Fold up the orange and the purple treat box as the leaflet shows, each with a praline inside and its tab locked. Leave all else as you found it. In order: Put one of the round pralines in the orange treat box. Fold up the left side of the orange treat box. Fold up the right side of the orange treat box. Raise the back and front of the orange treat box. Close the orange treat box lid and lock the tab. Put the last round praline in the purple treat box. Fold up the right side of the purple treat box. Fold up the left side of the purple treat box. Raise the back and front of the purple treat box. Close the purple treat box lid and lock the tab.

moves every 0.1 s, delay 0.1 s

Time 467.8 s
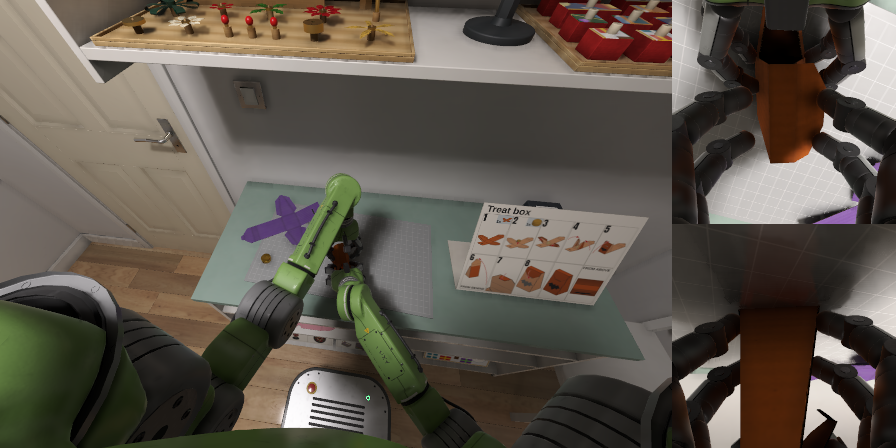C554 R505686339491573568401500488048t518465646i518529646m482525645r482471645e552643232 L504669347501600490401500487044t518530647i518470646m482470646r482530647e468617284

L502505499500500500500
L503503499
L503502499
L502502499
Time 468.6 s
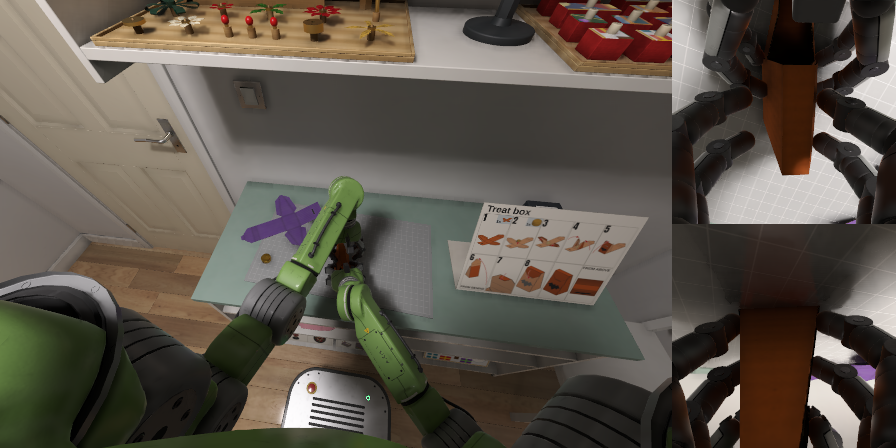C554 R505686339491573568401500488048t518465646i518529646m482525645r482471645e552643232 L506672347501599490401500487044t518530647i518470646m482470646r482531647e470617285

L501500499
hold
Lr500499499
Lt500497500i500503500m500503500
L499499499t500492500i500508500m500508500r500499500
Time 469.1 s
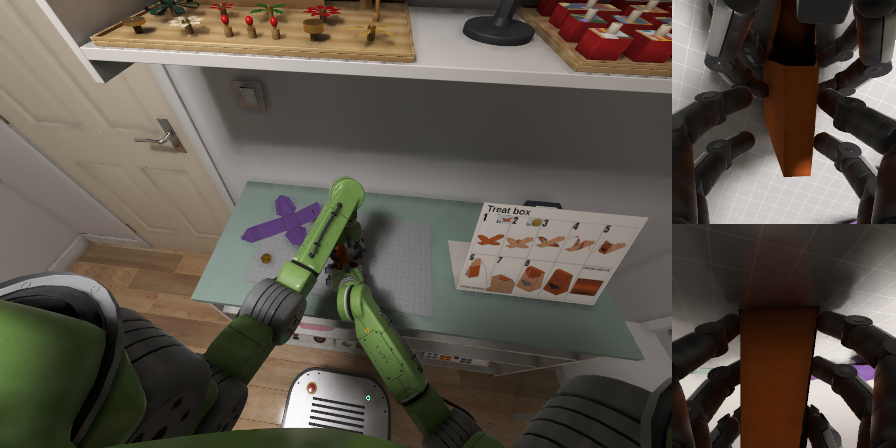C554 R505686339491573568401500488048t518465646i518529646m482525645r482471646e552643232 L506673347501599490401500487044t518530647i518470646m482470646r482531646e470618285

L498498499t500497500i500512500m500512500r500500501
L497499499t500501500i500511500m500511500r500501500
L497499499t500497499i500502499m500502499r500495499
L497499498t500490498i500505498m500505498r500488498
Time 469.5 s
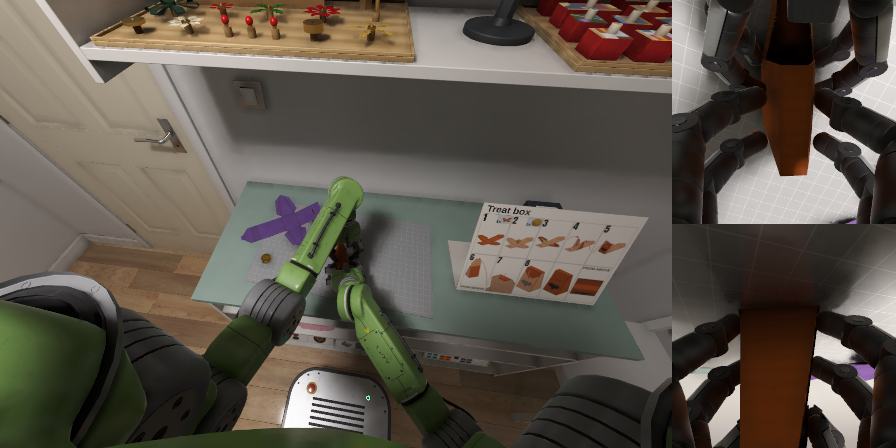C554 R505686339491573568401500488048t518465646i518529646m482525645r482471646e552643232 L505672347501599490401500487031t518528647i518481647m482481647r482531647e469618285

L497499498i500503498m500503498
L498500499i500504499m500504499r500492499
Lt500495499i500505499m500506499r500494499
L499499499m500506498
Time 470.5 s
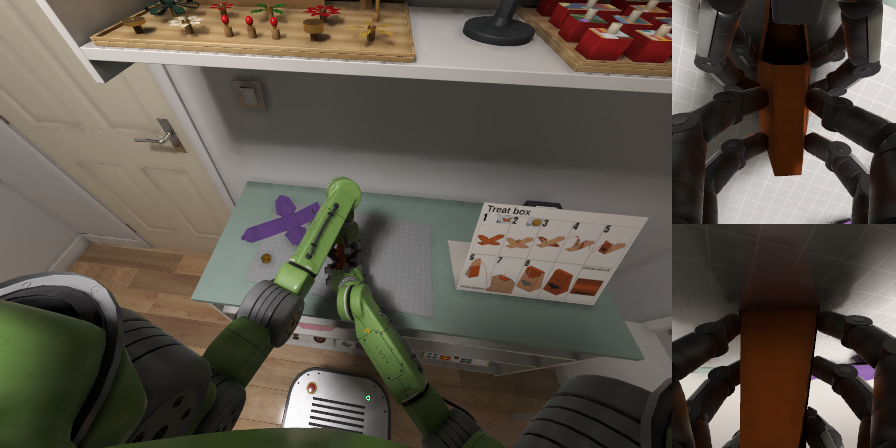C554 R504686339491573568401500487048t518465646i518530646m482526645r482471646e552643232 L504672347501599490401500487023t518521646i518482646m482482645r482523646e469618285

R500499495t500498500i500501500m500502500r500498500
R502500483t500498500i500502500m500502500r500498500
R504501470t500497500i500502500m500502500r500497500
R505500462t500498500i500505500m500506500r500494500
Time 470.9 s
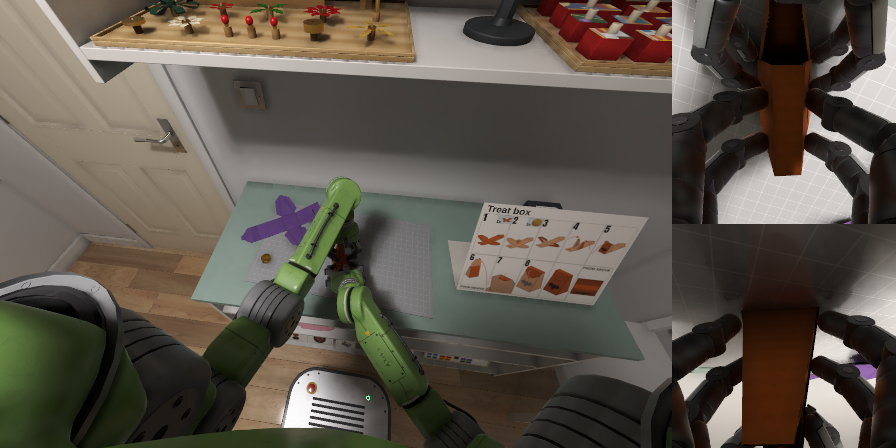C554 R505686336491573568401500488053t518463646i518531647m482528645r482469646e553643230 L504672346501599490401500487023t518521646i518482646m482482645r482523646e469618284

R505500460500501500500t501500500i500506500m500508501
R506501463t500501500m500507501
R508502470500502500500m500505501
R515502483r500498501
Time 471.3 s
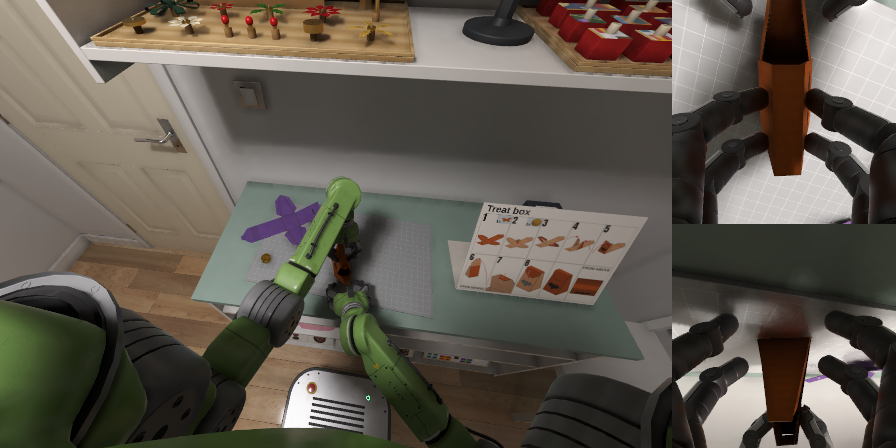C554 R507686321492573568401500488059t519461646i518537647m482535646r482464646e563641221 L504672347501599490401500487023t518521646i518482646m482482645r482523646e469618285

R520501495500501500500
R519501504500501500500
R514500510m500501500
R506498513
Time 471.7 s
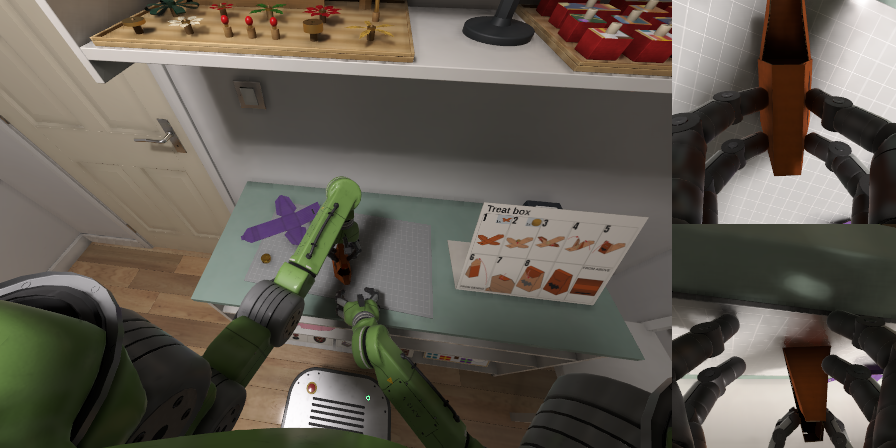C554 R514687316493573568400500490060t518462646i518538647m482537646r482462647e567639214 L504672347501599490401500487023t518521646i518482646m482482645r482523646e469618285

R500496514
R498493513
R498489512
R498488512
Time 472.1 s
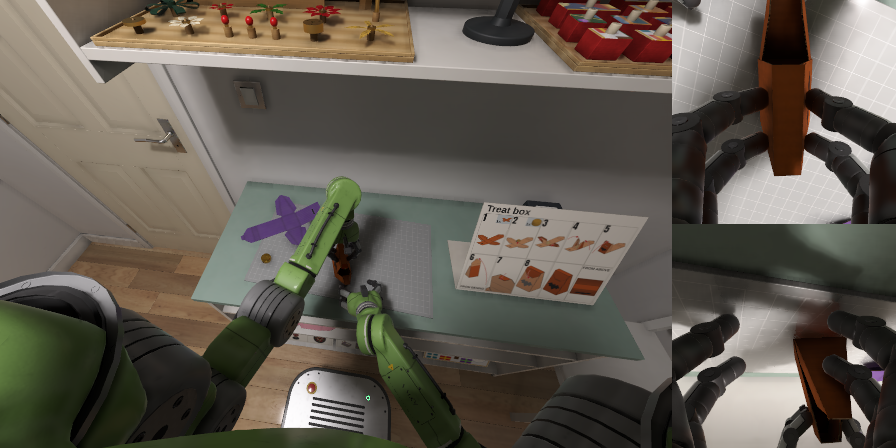C554 R516686323493573568400500491060t518462646i518538647m482538646r482461647e562640216 L504672347501599490401500487023t518521646i518482646m482482645r482523646e469618285

R498489512
R498491511
R498493510
R498495509
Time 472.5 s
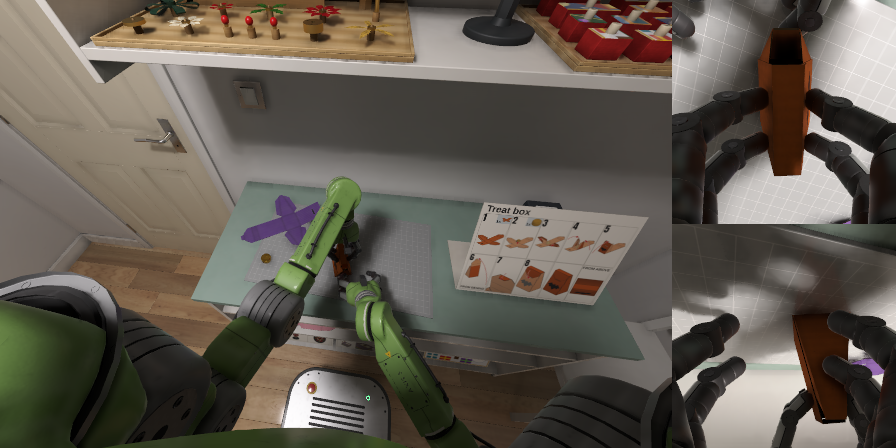C554 R515681329493573568400500491060t518462646i518538647m482538646r482461647e559641220 L504672347501599490401500487023t518521646i518482646m482482645r482523646e469618285

R498497507
R499498504
R502497499
R514494486498500500500
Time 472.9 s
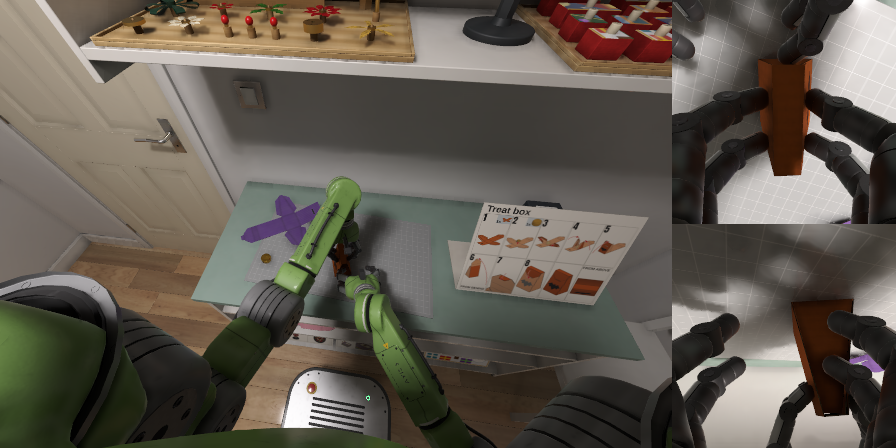C554 R515680332493573568400500491060t518462646i518538647m482538646r482461647e557641222 L504672347501599490401500487023t518521646i518482646m482482645r482523646e469618285

R528490473496499499500
R538484475492498499500
R540480485489497498500
R525486494492498499500
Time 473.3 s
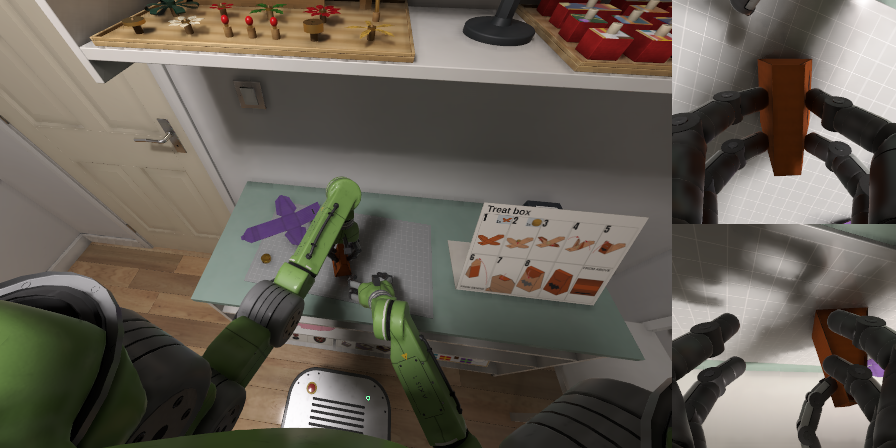C554 R525676324493577563401500489060t518462646i518538647m482538646r482462647e558638214 L504672347501599490401500487023t518521646i518482646m482482645r482523646e469618285

R508495499
hold
hold
R519490493497505499500 L505482494
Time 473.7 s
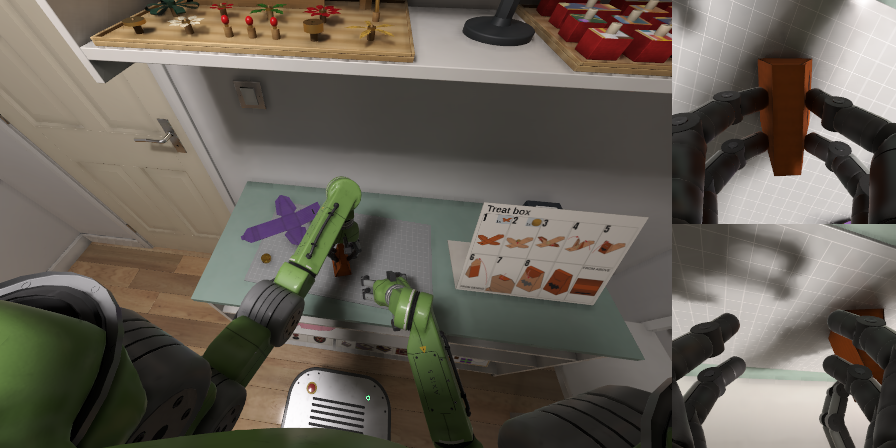C554 R532673322492582557401500487060t518462646i518538647m482538646r482462647e555638213 L504672347501599490401500487023t518521646i518482646m482482645r482523646e469618285

R538481487494509499500 L512468489
R545478485493511500500 L523475481
R545479486492511500500e491498502 L534490474e511497492
R545480487492511499500 L539498472
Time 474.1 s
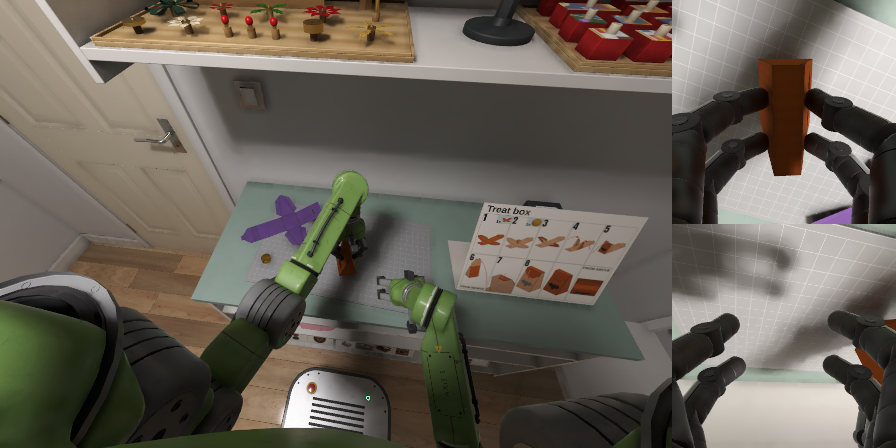C554 R545667318498585552400499497060t518462646i518538647m482538646r482462647e551636212 L509664343501600490401500487023t518521646i518482646m482482645r482523646e470613283

R543481488492510500500 L540500473
R536484490493509500500 L540500472
R526487492495507499500 L539500472
R514493495 L534504474
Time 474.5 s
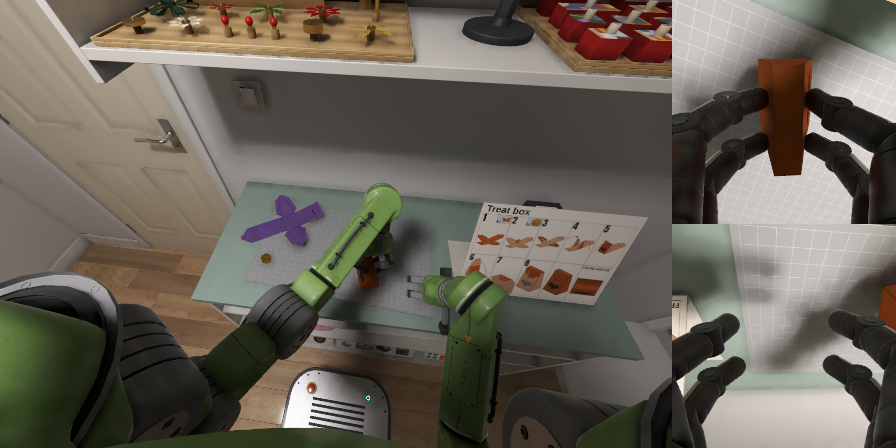C554 R563659313504590543401499512060t518462646i518538647m482538646r482462647e545634218 L527664331501599490401499487023t518521646i518482646m482482645r482523646e476613279

R505497497 L528510478
L517515487
L506517495
L500514499
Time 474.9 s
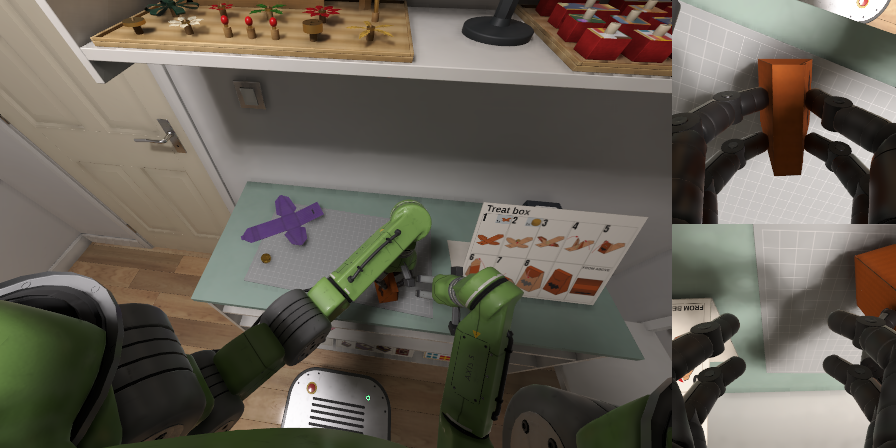C554 R566657312506591540401500515060t518462646i518538647m482538646r482462647e544634220 L539668322500599490401499487023t518521646i518482646m482482645r482523646e481614278

L498509500i500506498m500504499
hold
hold
R499499499 L499499499
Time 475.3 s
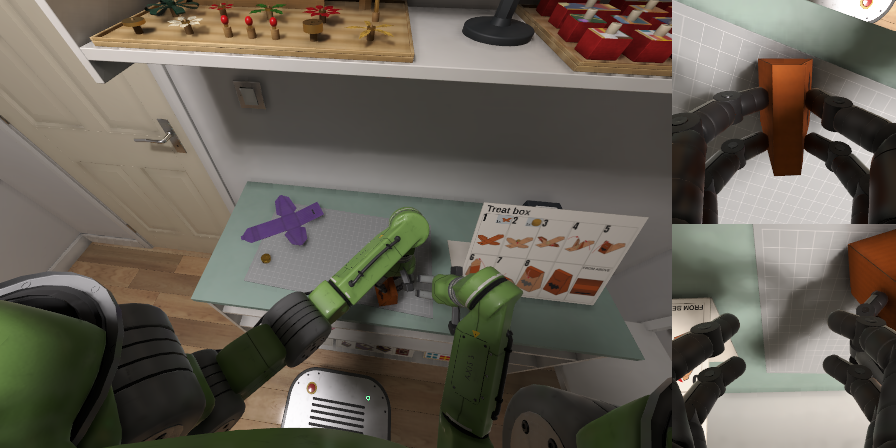C554 R566657312506591540401500515060t518462646i518538647m482538646r482462647e544634219 L539672322501599489401500487023t518521646i518482646m482482645r482523646e481616277

hold
hold
hold
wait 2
R499499499
